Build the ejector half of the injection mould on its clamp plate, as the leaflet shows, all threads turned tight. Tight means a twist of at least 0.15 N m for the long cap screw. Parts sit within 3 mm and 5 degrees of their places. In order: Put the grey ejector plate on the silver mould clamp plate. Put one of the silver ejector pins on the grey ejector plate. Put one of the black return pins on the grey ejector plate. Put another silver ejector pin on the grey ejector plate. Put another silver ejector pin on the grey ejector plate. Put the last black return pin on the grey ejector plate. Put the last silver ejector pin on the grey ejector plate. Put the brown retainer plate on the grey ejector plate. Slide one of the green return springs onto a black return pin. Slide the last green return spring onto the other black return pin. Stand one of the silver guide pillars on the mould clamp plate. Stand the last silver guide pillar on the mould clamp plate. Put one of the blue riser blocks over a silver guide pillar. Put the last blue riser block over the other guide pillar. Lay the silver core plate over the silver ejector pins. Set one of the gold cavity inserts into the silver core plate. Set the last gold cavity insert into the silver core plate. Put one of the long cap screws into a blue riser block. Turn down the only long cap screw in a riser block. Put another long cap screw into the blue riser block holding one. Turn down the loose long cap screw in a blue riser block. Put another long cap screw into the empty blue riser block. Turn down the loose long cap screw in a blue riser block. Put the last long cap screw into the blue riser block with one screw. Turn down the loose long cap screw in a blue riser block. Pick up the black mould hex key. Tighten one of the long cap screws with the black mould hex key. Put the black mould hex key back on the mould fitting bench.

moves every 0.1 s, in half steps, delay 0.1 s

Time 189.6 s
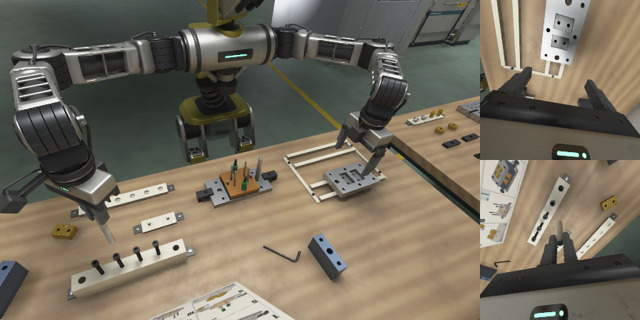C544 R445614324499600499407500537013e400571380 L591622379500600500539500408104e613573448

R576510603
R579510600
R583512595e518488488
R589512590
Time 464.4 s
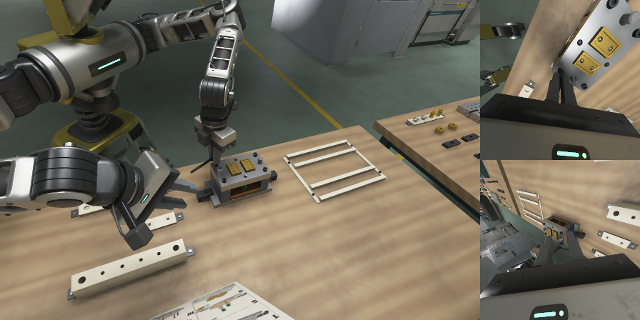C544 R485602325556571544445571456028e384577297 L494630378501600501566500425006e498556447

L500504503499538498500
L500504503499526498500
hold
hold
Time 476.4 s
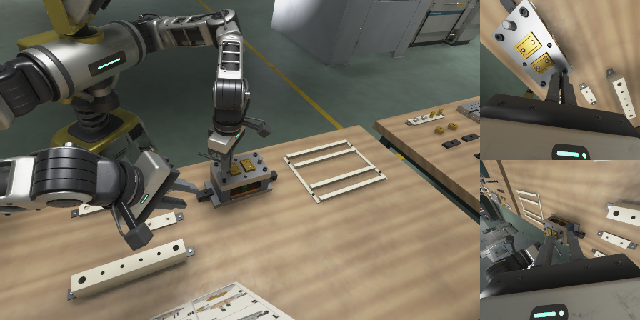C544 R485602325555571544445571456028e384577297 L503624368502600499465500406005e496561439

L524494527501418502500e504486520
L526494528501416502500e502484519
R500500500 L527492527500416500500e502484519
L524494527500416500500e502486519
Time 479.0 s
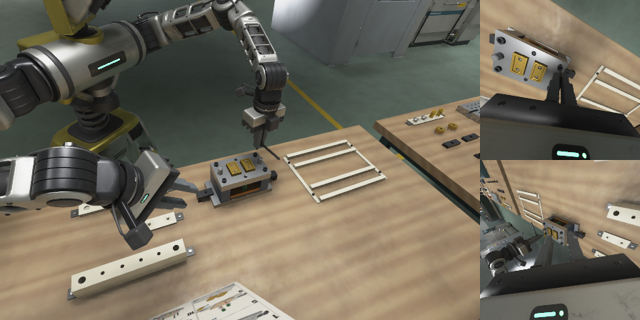C544 R485602325555571544445571456028e384577297 L525625391499600502581500559005e499554455

L500520500
L500514500500502500500
L500508500500514500500
L500504500500528500500
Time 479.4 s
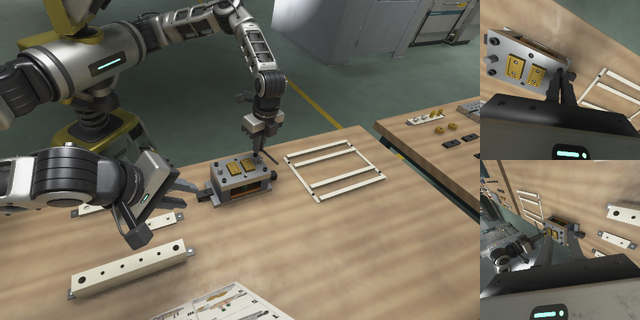C544 R485602325556571544445571456028e384577297 L525629391499600502582500558005e500555455

L500506500500534500500e502502499
L497506500501536502500
L497506500501536502500
L497506500500538500500
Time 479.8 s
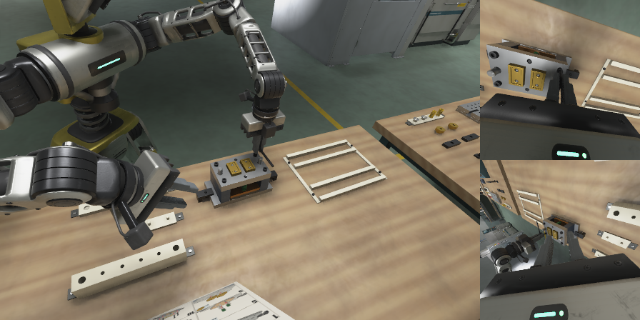C544 R485602325556571544445571456028e384577297 L525629391499600502592500540005e500555455

L497506500500538500500
L498506501500534500500
L498506501501522502500
hold
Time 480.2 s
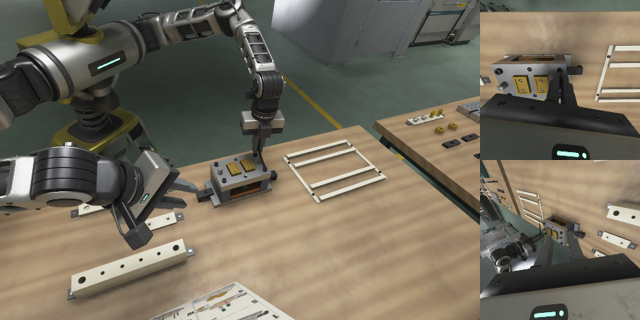C544 R485602325556571544445571456028e384577297 L524629391500600502599500515005e501557455

hold
L498504501500514500500e499498498
L496504501500530500500
L496504501500536500500
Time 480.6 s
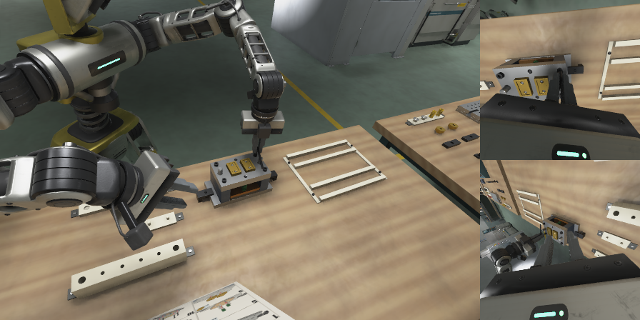C544 R485602325556571543445571456028e384577298 L524629391500600502600500504005e501557455

L497504500501536502500
L500502500500536500500
L502500499500536500500
L500500500500536500500e500498503
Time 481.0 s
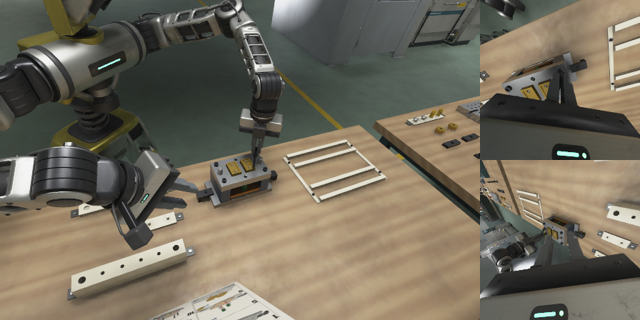C544 R485602325556571544445571456028e384577297 L524630391500600503598500481005e501558456

L500500500500534500500
L500500500499524498500
hold
hold
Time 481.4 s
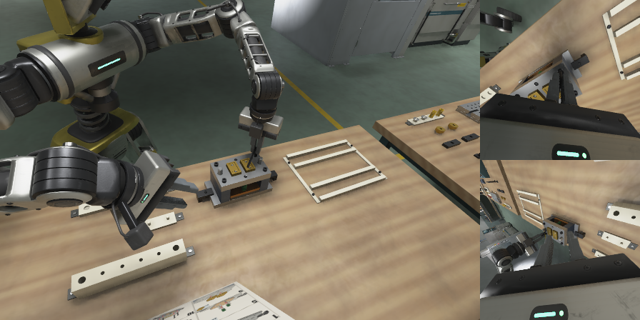C544 R485602325556571544445571456028e384577297 L524630391500600503592501462006e501558456

L500502500500518497500
L500504500500534497500
L500504500500540500500
L498504501500538500500
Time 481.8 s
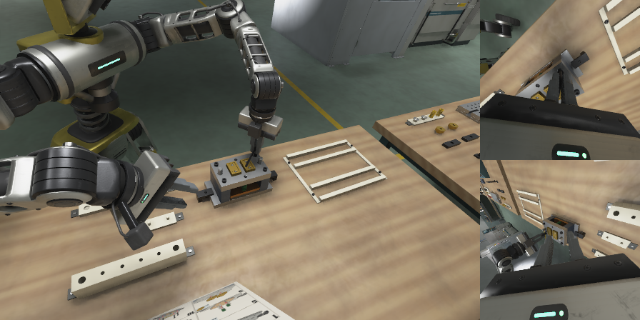C544 R485602325556571544445571456028e384577297 L524630391501600502588500452007e501559457

L498504501499526498500
hold
hold
R507502512505500496496 L498504501502496499500
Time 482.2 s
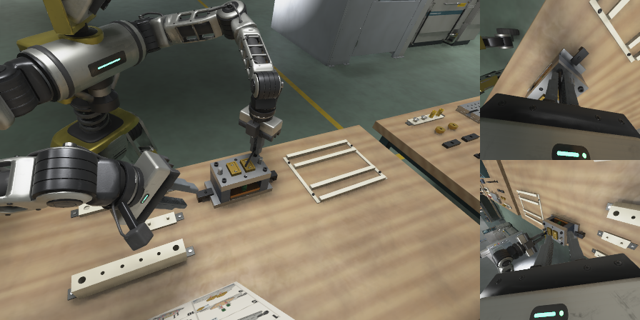C544 R485602325555571544445571456028e384577297 L524630391501600502579500439009e502560457

R516506529508500491500 L500504500502488499500e498496494
R524512548510498487500 L500504500500478500500
R530514558513498481500 L500504500499470498500
R534514560515498480500 L502504499499468498500
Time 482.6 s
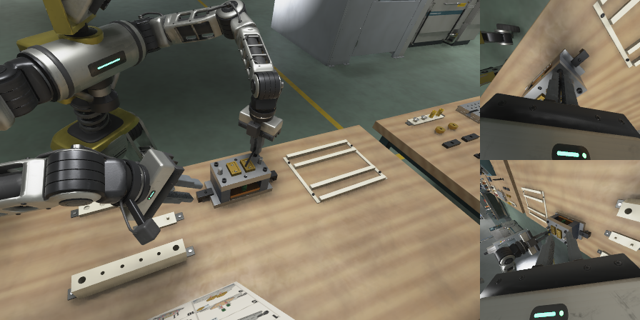C544 R488603331559566547449576459024e385579297 L524630391501600503585501447007e502559457

R530512556513500481500 L500504497500470500500e498496494
R523508541509500485500 L500504497500478500500
R514506527505500491500 L502504499500484500500
R506502513503500495500
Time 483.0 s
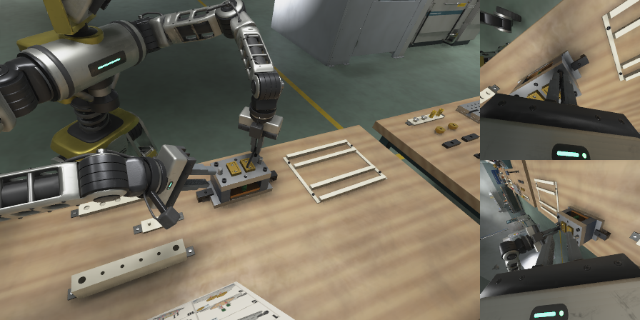C544 R494606343567552553460585466024e388583298 L524630391501600503594500466006e501558456

L500498497499496498500
L499486496498498501500
L495474491498496504500
L480466475496488511500
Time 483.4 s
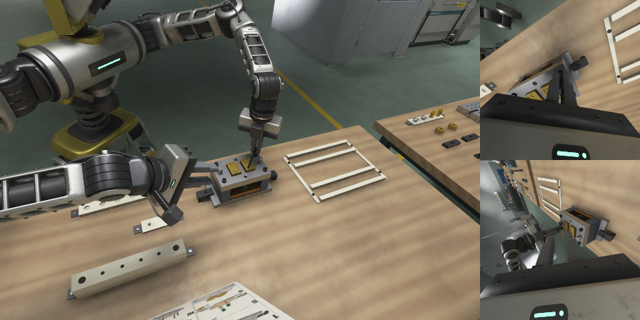C544 R495606344568551553462586467024e388583298 L524629391500600503595501469005e501558456

L463468458494480518500
L445474439490472529500e492504468
L435478424485466535500e494512464
L430480415481464536500e496518470
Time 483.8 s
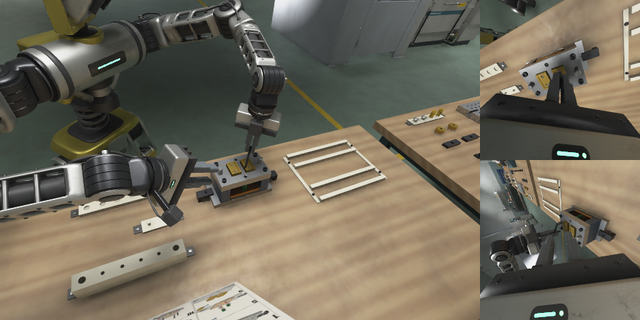C544 R495606344568551553462586467024e388583298 L516623383487599498598512482005e500558451

L432484416479466535500e498522478
L442486429480470529500
L453488443482476522500
L469490458486484514500
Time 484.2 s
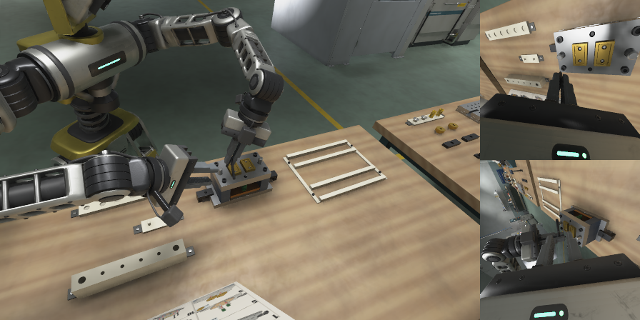C544 R495606344568551553462586467024e388583298 L502619366466592479594535503005e499562446

L480494475492492509500
L490496488497496505500
hold
hold
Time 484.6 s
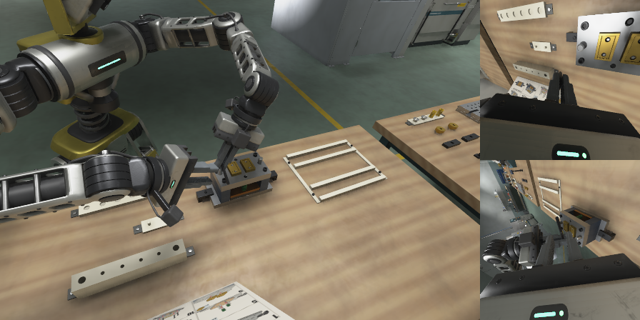C544 R495606344568551553462586467024e388583298 L497618360461587470590543508005e500564446

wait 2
R507504505501500502500
R512510508
R517514512
R519516513
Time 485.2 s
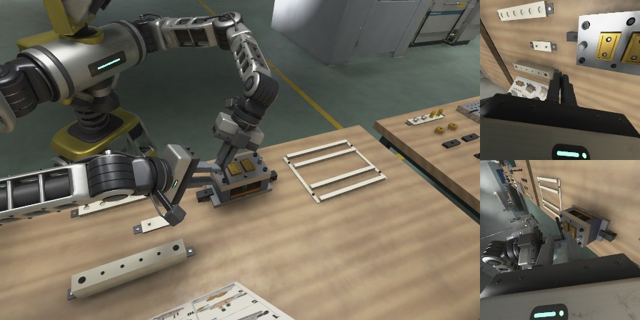C544 R497607345567551554461586467024e390584298 L497618360461587470590543508005e500564446

R520516515
R519514513e521500504
R514510511e518496503
R509506508
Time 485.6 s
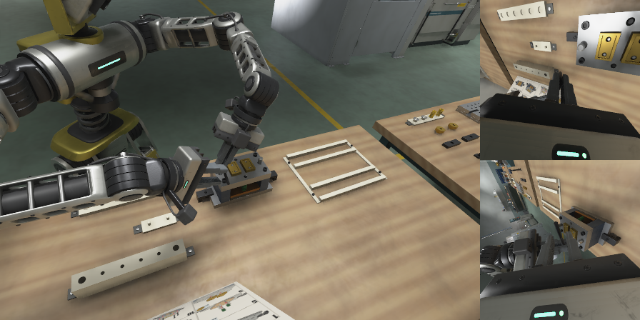C544 R501610348567551554461586467024e395584299 L497618360461587470590543508005e500564446

R504504505
hold
R500500500
R500500500500500500476
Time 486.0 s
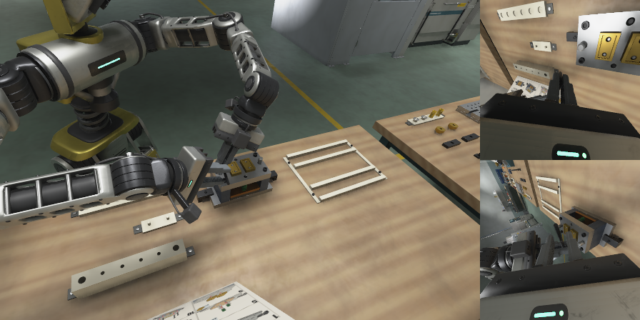C544 R501611349567551554461586467024e395584299 L497618360461587470590543508005e500564445

hold
hold
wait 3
L500500500500500500519
hold
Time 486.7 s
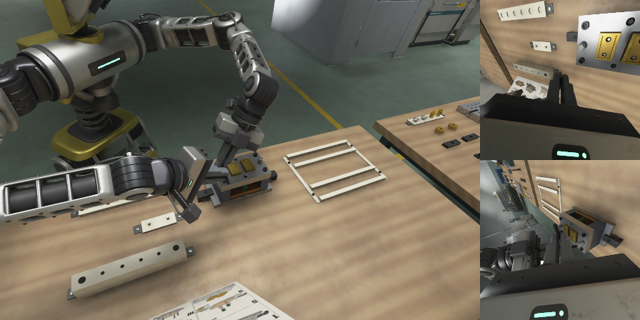C544 R501611349567551554461586467006e395584299 L497618360461587470590543508005e500564446

hold
hold
L504494502
L508482506
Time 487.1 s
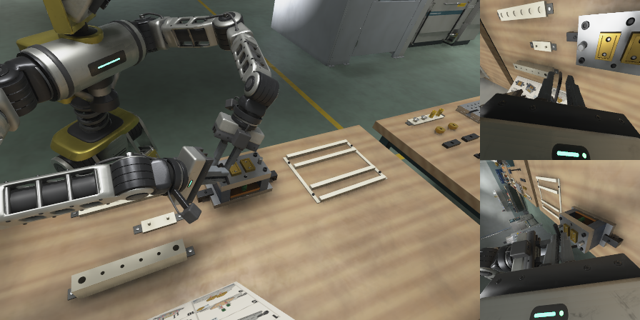C544 R501611349567551554461586467006e395584299 L497618360461587470590543508024e500564446

L513470510
L516464513
L521466522
L525472537e504482530
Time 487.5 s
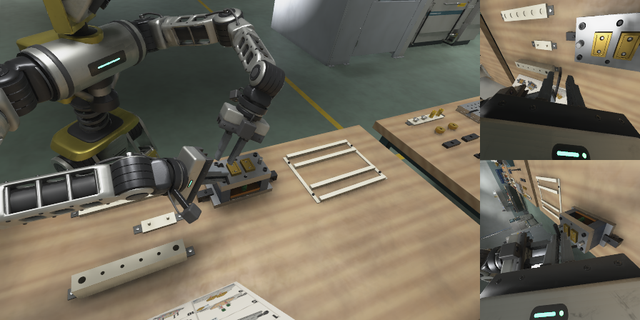C544 R501611349567551554461586467006e395584299 L501610363461587470590543508024e500561448

R503502497501506502500 L527478545e506486539
R508508494499514506500 L526486548e507492543
R515516490499526511500 L523492541e506496536
R521522485500540518500 L518496532500500500500e504496527
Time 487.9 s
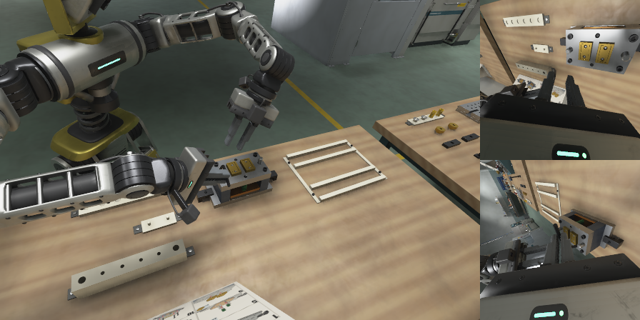C544 R503612348570553549456585470006e395584299 L506607371461587469590543508024e501559454

R526528481501550523500 L510498518
R528530477502556524500e543486511 L504500507
R531532475506560526500e551502515
R533536471510566528500
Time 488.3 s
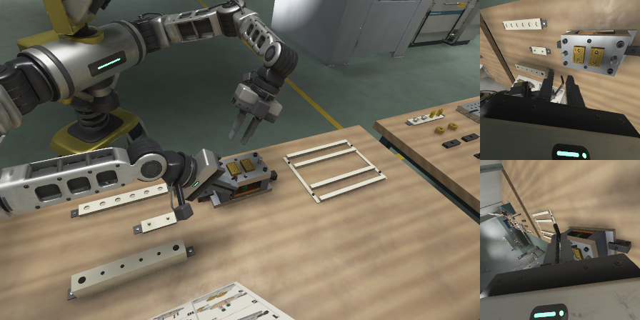C544 R509619343572566519433574495006e404579301 L508607375461587469590543508024e502559458

R533538473514570527500
R531538475517570525500
R529538476521570522500
R531538478525570521500
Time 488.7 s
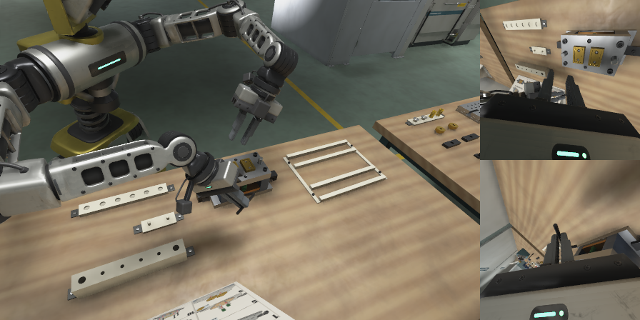C544 R516627337562578494429559540006e418580307 L508607374461587469590543508024e502559458

R530538480527568517500
R530536480529566513500
R530536480528564508500
R530536483529564504500
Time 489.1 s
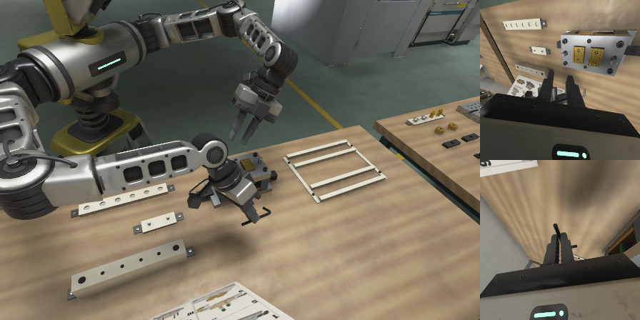C544 R522635333547587484454540580006e430583315 L508607374461587469590543508024e502559458

R533534483530564499500
R534534485530564496500
R536534484529562492500
R536534484525560487500
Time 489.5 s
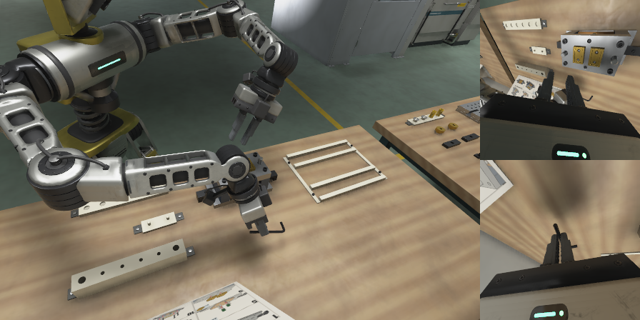C544 R530643329541590483498520598006e437589322 L508607374461587469590543508024e502559458

R533530483523556484500
R530526486519548485500
R525526487514540486500
R521530491508530488500
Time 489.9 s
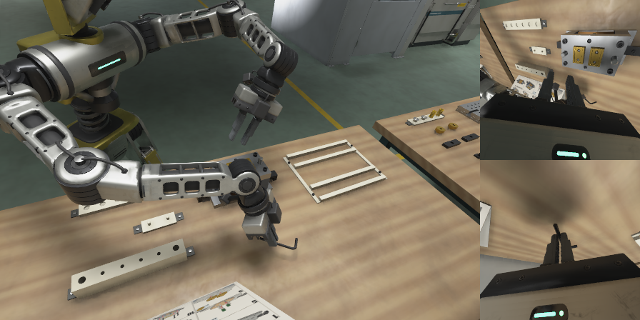C544 R536649326544588480535504594006e441593328 L508607374461587469590543508024e502559458

R513534494506520492500
R507530496502512496500
R503524500
R500518500
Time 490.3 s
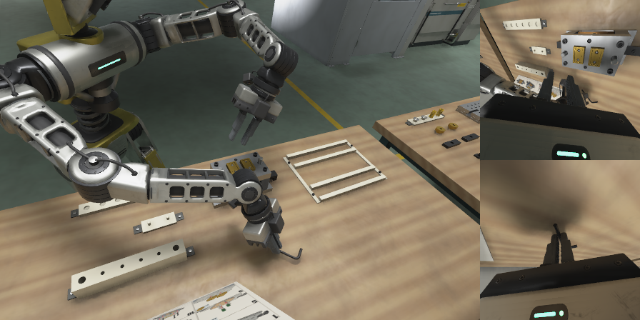C544 R538655325545587478544500590006e442596331 L508607374461587469590543508024e502559458

R500512500
R500508500
R500508500
R500504500502500499500
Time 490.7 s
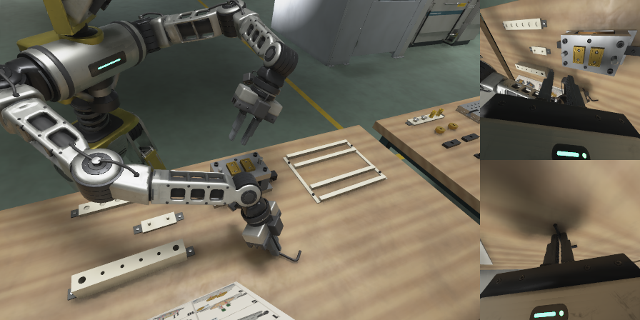C544 R538657325545586478544500590006e442597332 L508607374461587469590543508024e502559458

hold
R500500500500500500500
hold
hold
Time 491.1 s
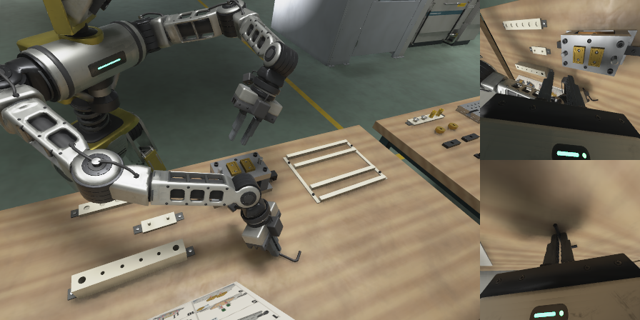C544 R538658325545586478544500590006e442598332 L508607374461587469590543508024e502559458

R500500500500500500514
hold
hold
hold
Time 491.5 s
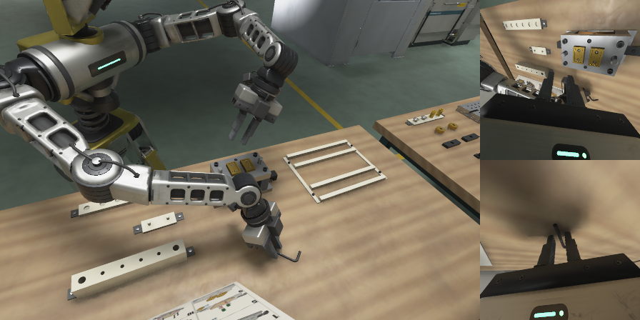C544 R538658325545586478544500590020e442598332 L508607374461587469590543508024e502559458

R499496498
R497482500
R490464498501500502500
R474450493502500506500
R452442485504500512530
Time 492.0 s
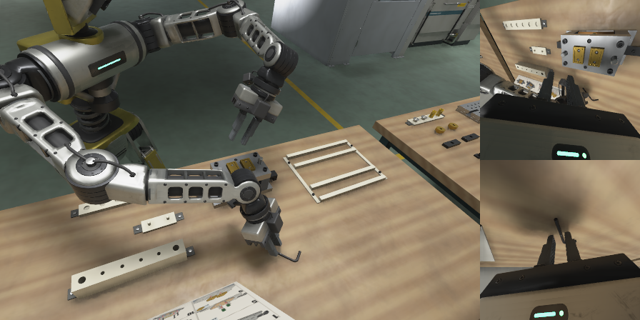C544 R535651325544587479544500590020e440594328 L508607375461587469590543508024e502559458

R425444481510500518500e456462440
R406448476512500521500
R392452472512500524500
R388454473512500527500
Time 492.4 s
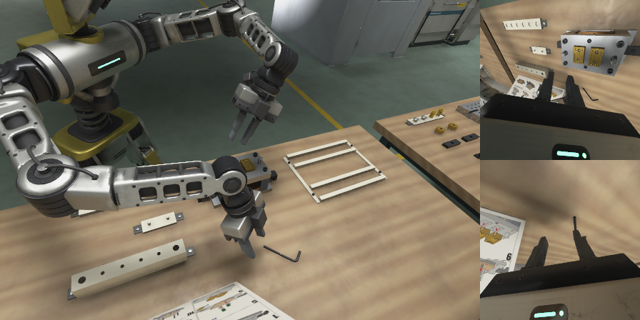C544 R520641321533593484544499590050e432589318 L508607374461587469590543508024e502559458

R388452473513500528500
R390452473514500527500
R392456472513500525500
R400458476512500524500
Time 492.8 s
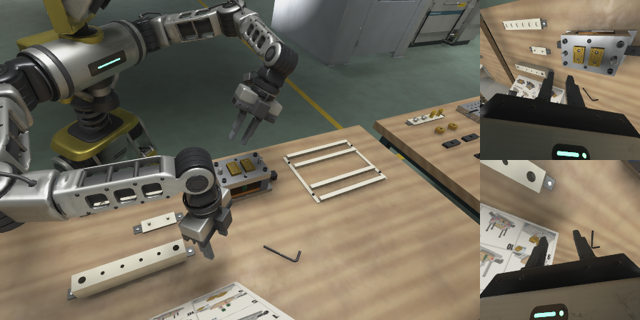C544 R496631315516598493544500590050e419583307 L508607375461587469590543508024e502559458

R414464480509500521500
R433472485507500518500
R454480488506500513500
R471488493505500509500
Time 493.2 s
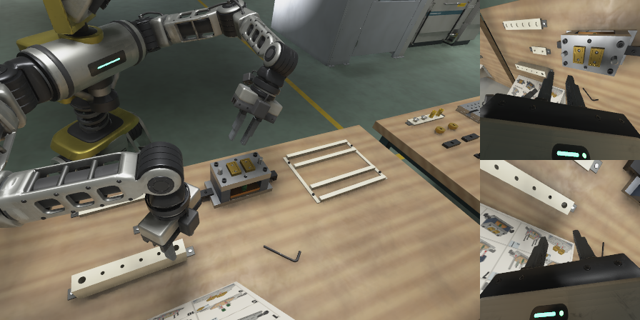C544 R480624312503600499544500590050e408580302 L508607374461587469590543508024e502559458

R487494497
hold
R500500500
hold
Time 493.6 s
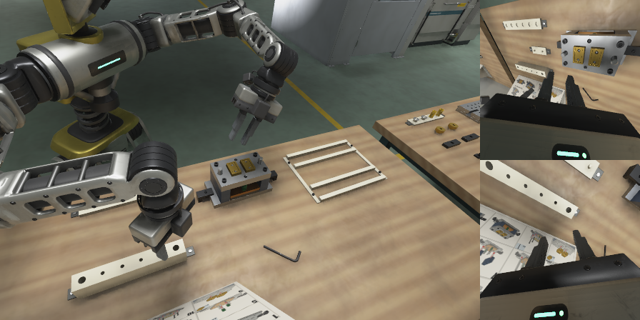C544 R477623311500600500544500590050e407579302 L508607375461587469590543508024e502559458

hold
hold
hold
hold
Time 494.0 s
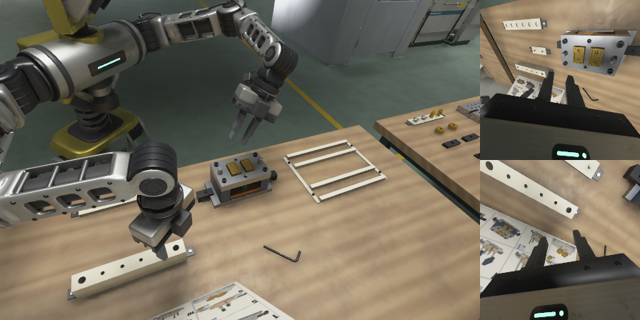C544 R477623311500600500544500590050e407579302 L508607374461587469590543508024e502559458

hold
hold
hold
hold
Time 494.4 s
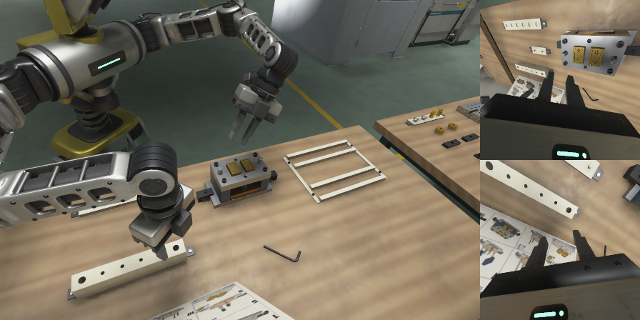C544 R477623311500600500544500590050e407579302 L508607374461587469590543508024e502559458

done
